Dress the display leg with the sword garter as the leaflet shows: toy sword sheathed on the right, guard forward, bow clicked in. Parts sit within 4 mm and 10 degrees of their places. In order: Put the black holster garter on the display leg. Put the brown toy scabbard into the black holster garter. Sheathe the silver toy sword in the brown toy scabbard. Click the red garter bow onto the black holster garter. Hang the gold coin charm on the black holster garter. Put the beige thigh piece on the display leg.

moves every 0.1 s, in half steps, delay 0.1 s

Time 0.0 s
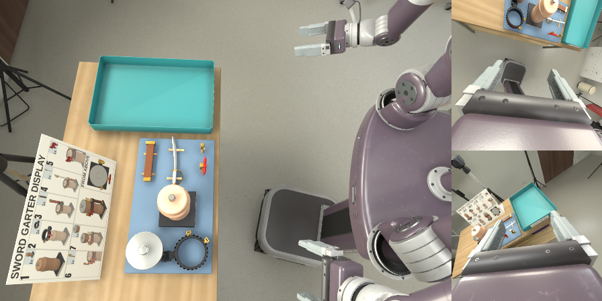C570 R564680402411543516529526592094e621587378 L550663246470591529503471596094e615571259

hold
B502497504
B508489513
R499500503 B517478526
B525469538
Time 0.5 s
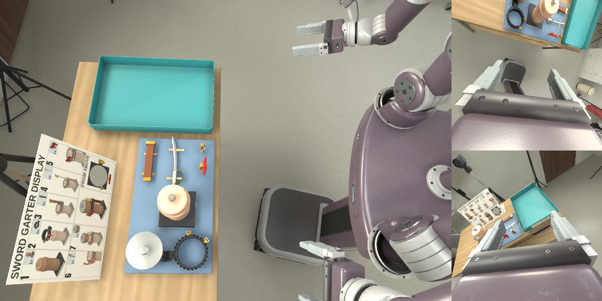C570 R557679403410543511524525594094e616587382 L551663247468591528498470595094e614571264

B531461548
L492498511 B536455555
B539452559
B539452559
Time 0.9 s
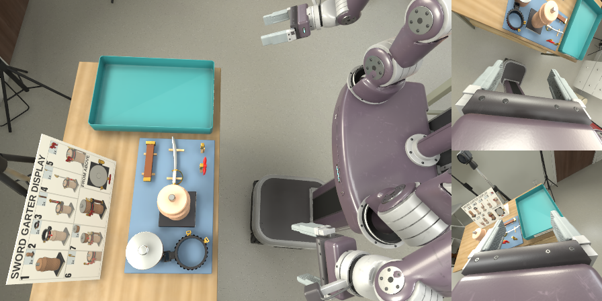C570 R527680413410543496508526596094e591587400 L547663259464591521482471594094e609571282

B537454557
B533459551
B528466543
B520474532
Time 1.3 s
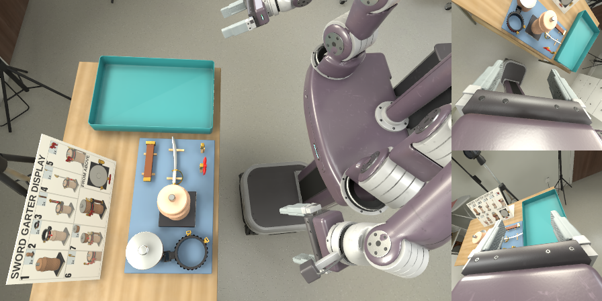C570 R503680416411544484495526597094e565587412 L544663265462591516470471591094e601571299

B512484519
hold
hold
hold
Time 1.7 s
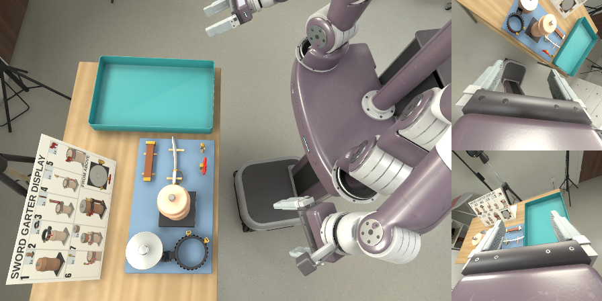C570 R498680415412544481492526596094e560587414 L543663266461591515467471590094e598571303

hold
hold
hold
hold
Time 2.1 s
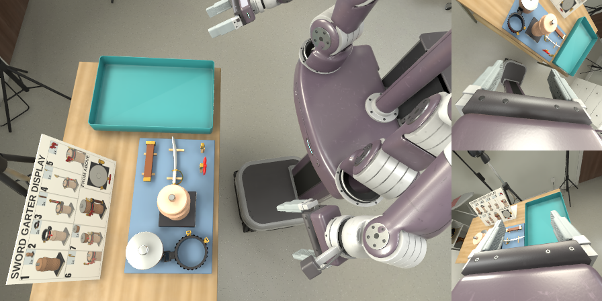C570 R498680416412544481492526596094e560587415 L543663266461591515467471590094e599571303

hold
hold
hold
R494504494504496498462 L498504496496504500460
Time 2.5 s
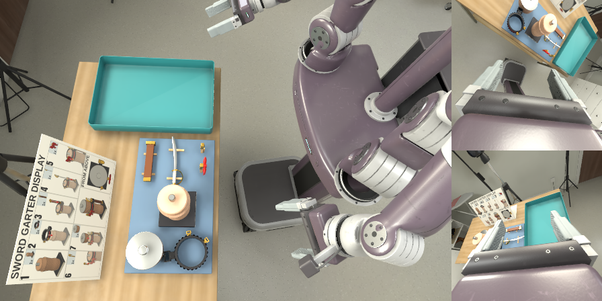C570 R498680415412544481492525596094e560587415 L543663266461591515467471590093e599571303

R486510487507492496500 L492510498493510499460
R476518477512486493500 L486518496488518499460
R468524470517480489500 L482524492482524501480
R465528464520476487500 L481528490479528500500
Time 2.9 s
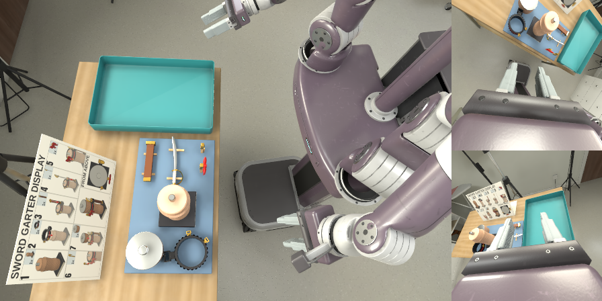C570 R494683411417550476483518597056e555588413 L541667265463592512479479595034e597571300

R464530463521474489500 L481530490479530500500
R461530462521474489500 L479530491478530501500
R461530462518472488500 L480530493477530499500
R464530463518472488500 L481528494477530499500
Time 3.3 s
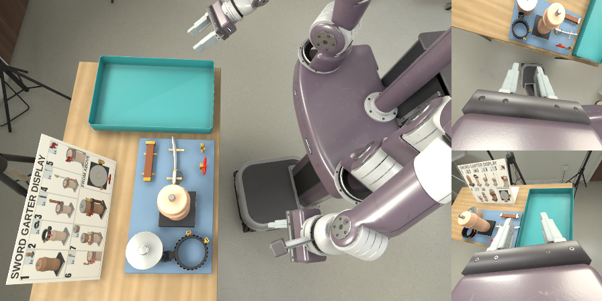C570 R484691402429562468462505593056e547590409 L536674263466594504504498600034e592571294

R464530463519470490500 L481528494478530498500
R461530462518470491500 L481528494478530498500
R460530460516468491500 L481528494478530498500
R460530460514468492500 L482528496478530498500
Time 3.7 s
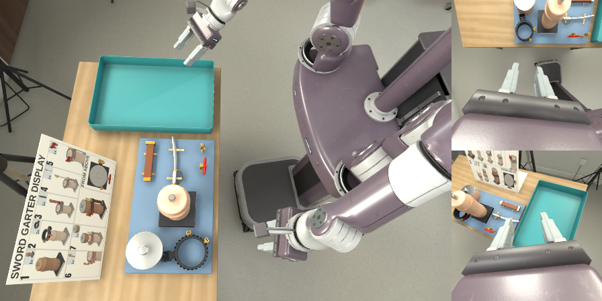C570 R476697395440571462444497583056e538594407 L532680262468595497524511596034e586573290

R462530459513468491500 L483528498478532498500
R462528459511468492500 L483528498480532497500
R462528459512466493500 L483526498480530497500
R462528459511466494500 L486524499478530498500
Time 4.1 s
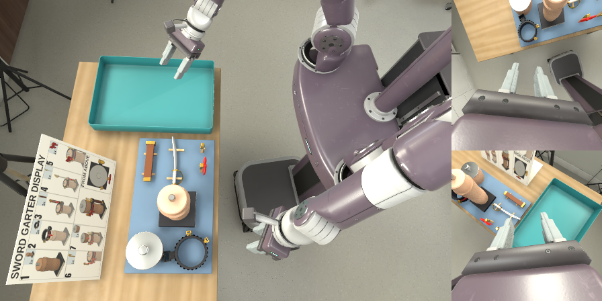C570 R466705385457579456423494564056e527599403 L527687261468594489549526583034e579575287

R463528461508466494500 L486526499478530496500
R465528460508466494500 L484524500479530495500
R463528461508466494500 L483524502479532495500
R462526459504464495500 L485524501479532495500
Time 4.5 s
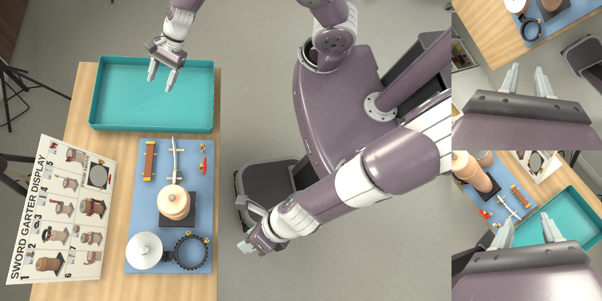C570 R458712376474583451409496541056e516607400 L523693261468593482568536564034e570576285

R462526459504464495500 L486524503479530495500
R463526461503464496500 L486524503479530495500e463520499
R466526462501466497500e477540492 L488522502479530495500e471524504
R468524465501468497500 L488522502479530495500e473524505
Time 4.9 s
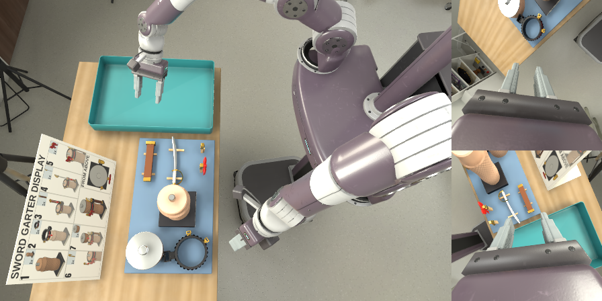C570 R449718367490585448401498516056e507620395 L520698261466591474581542540034e562580284

R472522469500472496500 L487522505479530495500
R479516477501478497500 L487522505479530495500
R487508484500486500500e492530493 L487520505479530495500e468524508
L488522504478530493500e468526508
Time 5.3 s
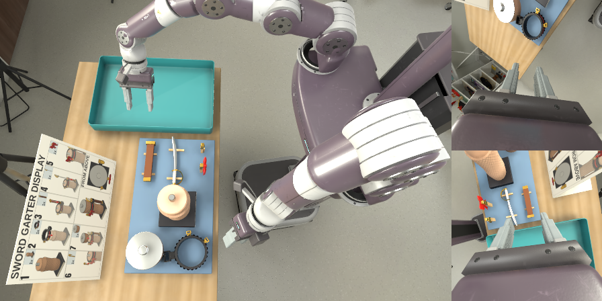C570 R445721363500585448400501501056e502632393 L516703262464588469589542517034e555585285

L489520506477530494500
L490520507478530493500
R500498500 L488520507478530493500
L488520507479530495500
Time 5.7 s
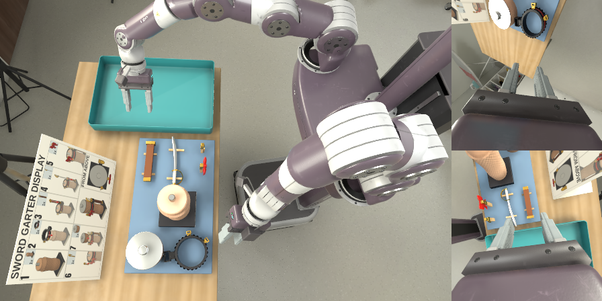C570 R445721363500585447400500501056e501632392 L514708264461584463592538490034e548591287

L489520508479530495500
L490518507477530494500
L490518507477530494500
L491518509478528493500
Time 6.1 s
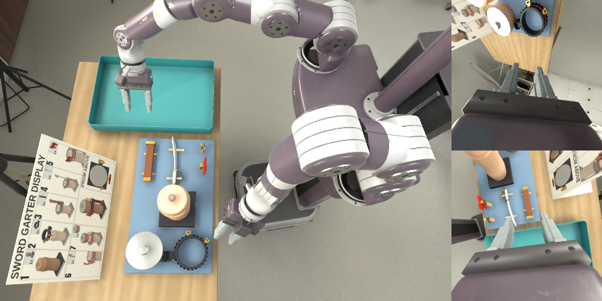C570 R444721363499585447400500501056e501632392 L511712265455579459588530463034e541598290

L490518510478528493500
L491516509477528494500
L491516509477530494500
L491516509477530494500
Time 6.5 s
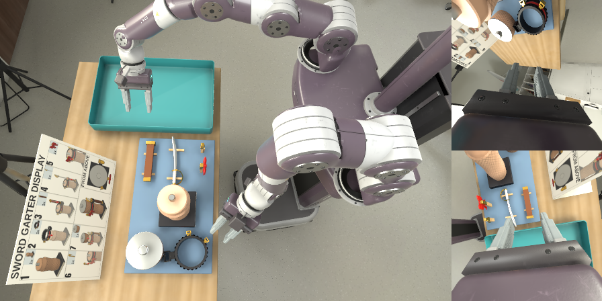C570 R444721363499585447400500501056e501632392 L508716267450574456578518440034e536604293

L492516511477528494500
L492514511478526496500
L493512508480524497500
L497508506486518496500
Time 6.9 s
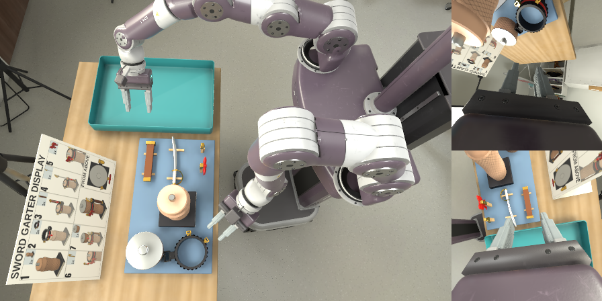C570 R444721363499585447400500501056e501632392 L506720270443568455564502423034e531612296

L500506504492510498500
L501502502496504500500
L502498499498502501500
L502498499
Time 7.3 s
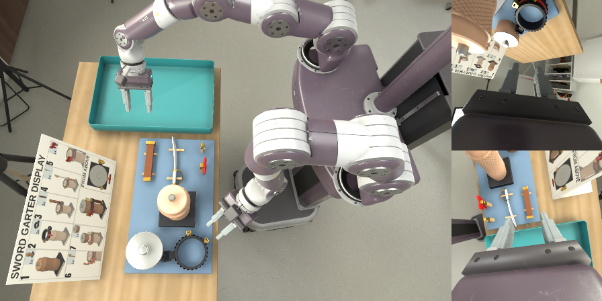C570 R444721363500585447400500501056e501632392 L505721270441567455561500421034e530614297

hold
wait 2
R504496500 L504498500
hold
R504496500
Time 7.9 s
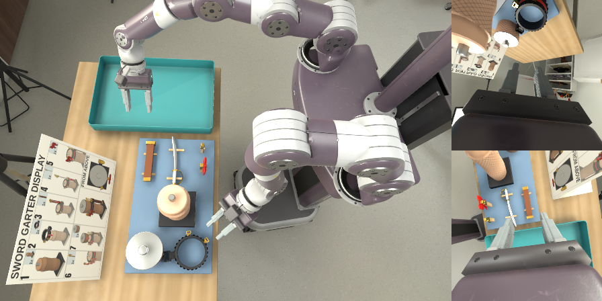C570 R445721363499585447400500501056e501632392 L506721270441567455561500421034e530614296

hold
hold
hold
R504500498 L502500499
R504508498e498516501 L502508499e499510498
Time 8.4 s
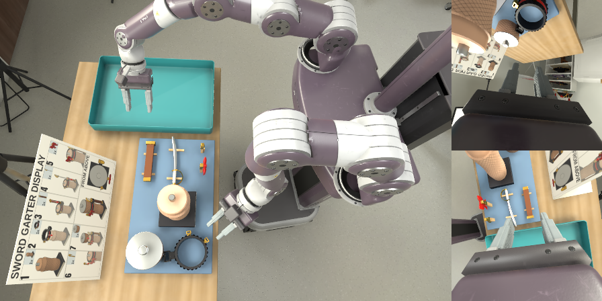C570 R445721363499585447400500501056e501632392 L506721270441567455561500421034e530614296

R504522498e498530501 L504520500e502522499
R503532501e498540501 L504532500e502534499
R503540501e498548501 L502542499e500544500
R503550501e498556501 L500552500e497554499
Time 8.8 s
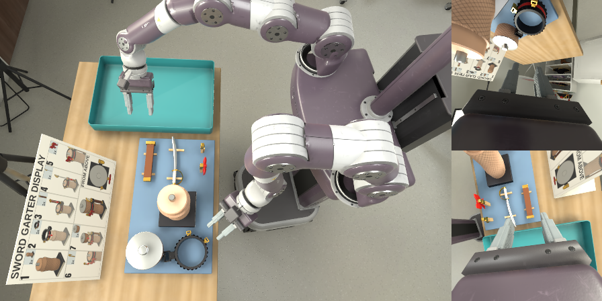C570 R445730363500585447400500501056e502639392 L506729270441567455561500421034e530621296

R502554499e496558500 L502556499e495558498
R502544499e496548500 L503546501e495548498
R502532499e497538499 L503532501e497534499
R504530500e498536501 L503528501e499530498
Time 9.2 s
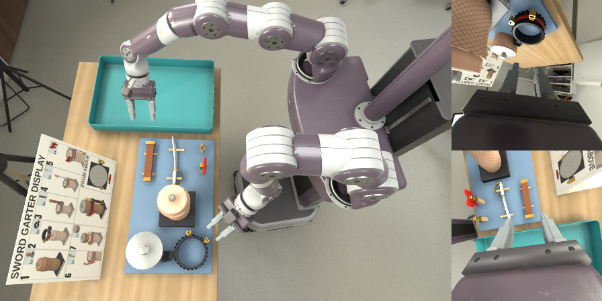C570 R445739363500585447400500501056e501649392 L506739270441567455561500421034e530631297

R504532500e498538501 L504532498e501534497
R502530499e498538501 L504532498e502532499
R502530499e498538501 L502530499e500532500
R504532498e498538501 L500532500e500534500
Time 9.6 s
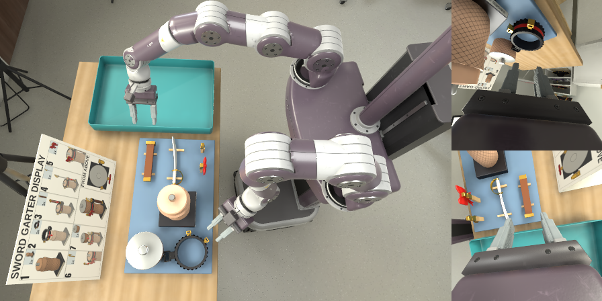C570 R445747363500585447400500501056e501656392 L506746270441567455561500421034e530638296

R503532501e498538501 L502534499e500536500
R503530501e498538501 L503532501e500534500
R503534501e498542501 L503534501e500536500
R502536499e498544501 L502536499e502536499
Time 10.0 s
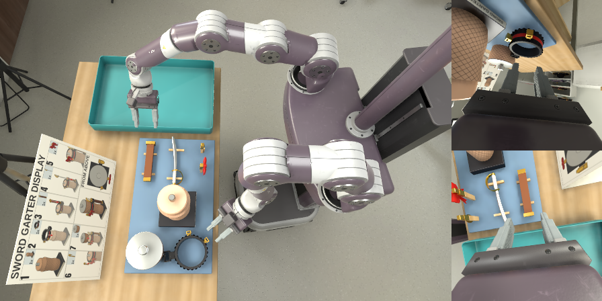C570 R445755363500585447400500501056e501664393 L506754270441567455561500421034e530646297

R502536499e497542499 L502538499e499538498
R504532498e497538499 L502534499e497536499
R504532498e498538501 L503532501e497534499
R503532501e498540501 L503532501e500534500
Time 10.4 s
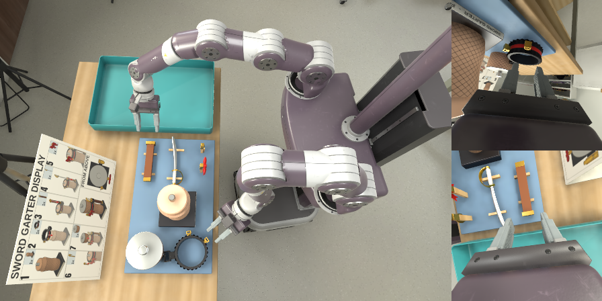C570 R445762363500585447400500501056e501672392 L506762270441567455561500421034e530654296

R503526501e500536500 L502528499e504528500
R502516499e500526500 L502518499e506518499
hold
hold
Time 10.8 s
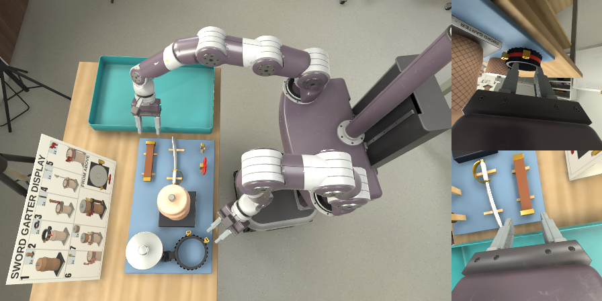C570 R445765363500585447400500501056e502676392 L506765270441567455561500421034e531658296

hold
hold
hold
L494514497
L486530491
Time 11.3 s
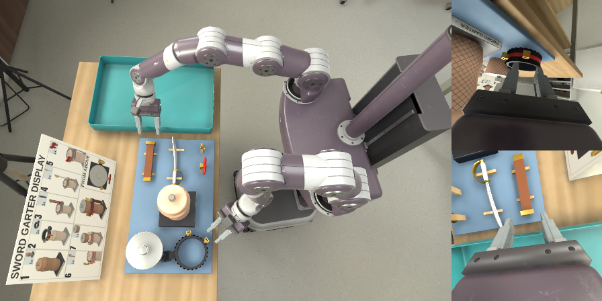C570 R445766363499585447400500501056e502676392 L505766270441567455561500421034e530659296

L483542489500502500500
L480548488
L486542491
L494530494
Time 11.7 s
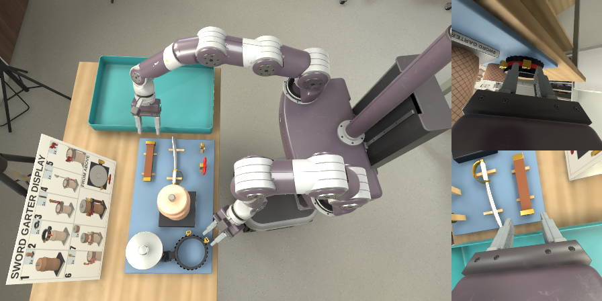C570 R445766363499585447400500501056e502676392 L501776268441567455560500420034e526669293

L499516498
L502504499
hold
hold
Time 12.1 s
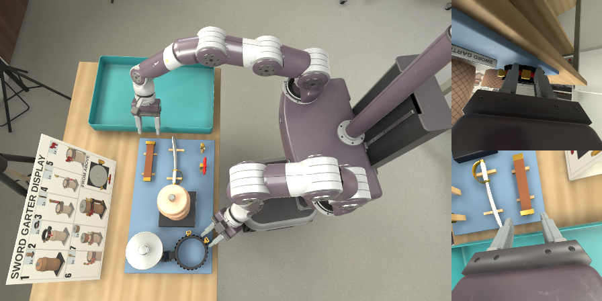C570 R445766363499585447400500501056e502676392 L500778267441567455560500420034e525671293

L502498499500500500466
hold
hold
hold
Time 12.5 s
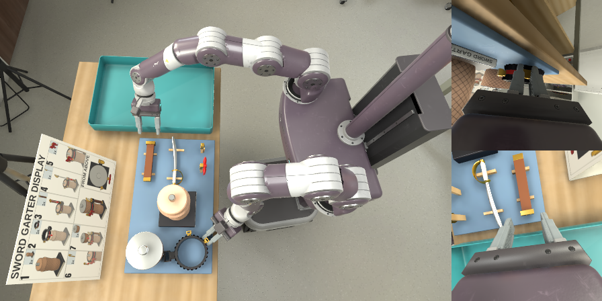C570 R445766363500585447400500501056e502676392 L500778267441567455560500420016e525671293

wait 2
L507484501
L514468501500502500500
L525446500498510501500
L531428499498520501500
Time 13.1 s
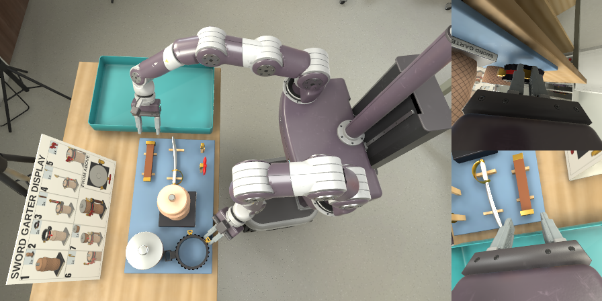C570 R445766363500585447400500501056e502676392 L504769267439567458556499417016e528665292

L529418496500530500500
L520416491500534500500
L504420486498536501500
L491424484498538501500
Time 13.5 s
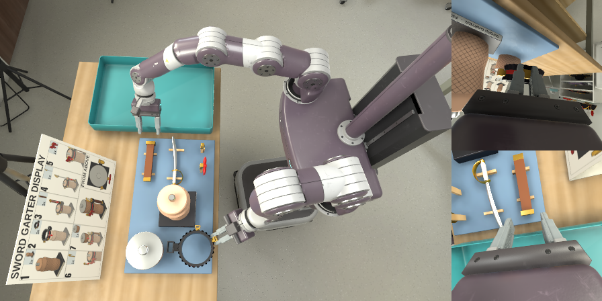C570 R445766363500585447400500501056e502676392 L507754266431567472537499407016e541647280

L480428484501538502500
L473432483501536502500
L469436485498536501500
L468440490498536501500
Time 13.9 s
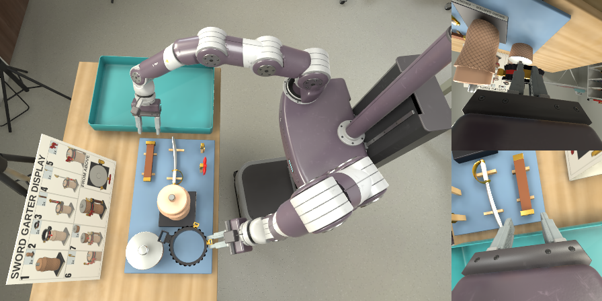C570 R445766363500585447400500501056e502676392 L501740263426567493510500400016e556633274

L469442494500536500500
L473444501500536500500
L477448508498536501500
L478452514498538501500
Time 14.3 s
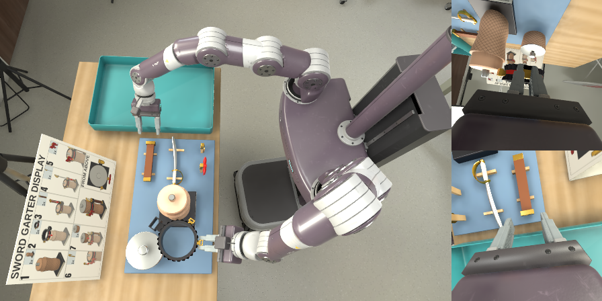C570 R445766363500585447400500501056e502676392 L495728263427567512483499401016e562627273

L481456519500538500500
L483460523500536500500
L485468526501536502500
L486472528501538502500
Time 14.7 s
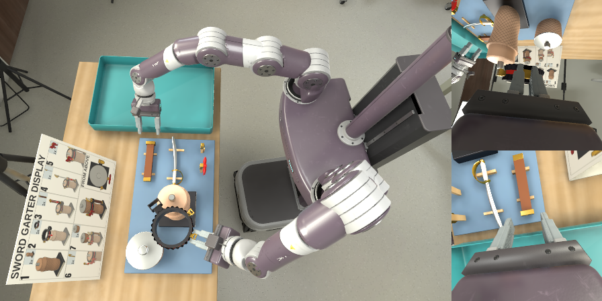C570 R445766363499585447400500501056e502676392 L491720268433567531457499410016e563625273

L484480529500536500500
L483486527500536500500
L483494527501536502500
L482502526500536500500
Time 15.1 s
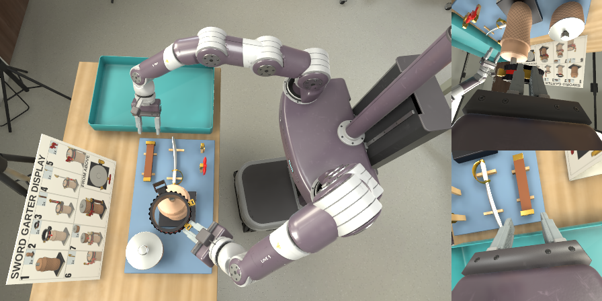C570 R445766363499585447400500501056e502676392 L486718274446568550431499427016e559628272

L481510524500536500500
L483518523500536500500
L485526519501532502500
L488528516501528502500
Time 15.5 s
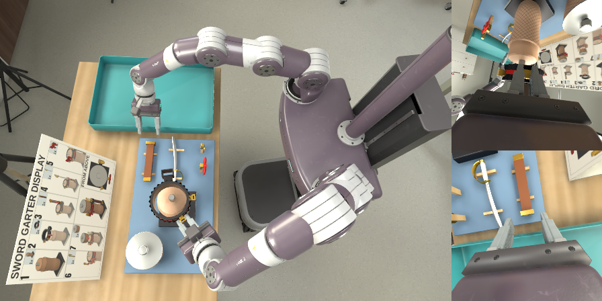C570 R445766363499585447400500501056e502676392 L482722279461568563415500448016e550635268

L492524511500520500500
L495516507500512500500
L500506504501506502500
hold
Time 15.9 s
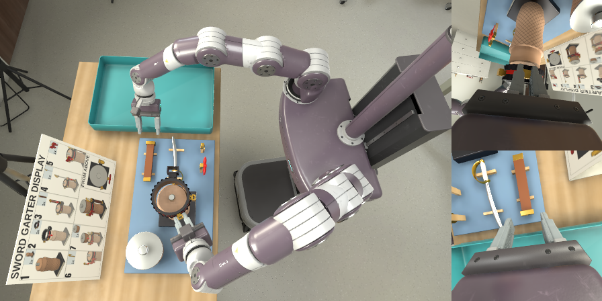C570 R445766363499585447400500501056e502676392 L481726280467567566411499455016e545639267

R503498501
hold
L501498502
hold
L501498502
L501496502
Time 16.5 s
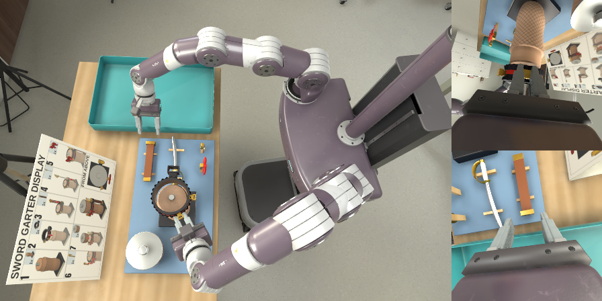C570 R445766363500585447400500501056e502676392 L481726280466567566411499455016e545639267

hold
L501498502
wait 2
L503508501502500499500
L504518503
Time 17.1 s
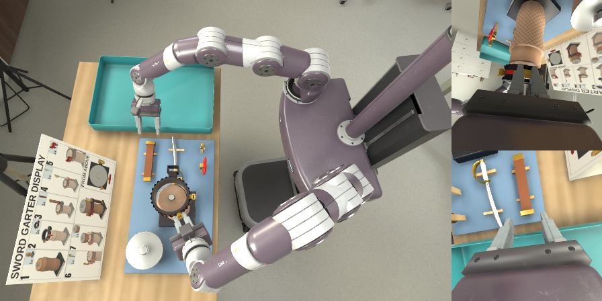C570 R445766363499585447400500501056e502676392 L481726281467567566411500455016e544640267

L503524501502500499500
L503528501
L503534501
L503538501
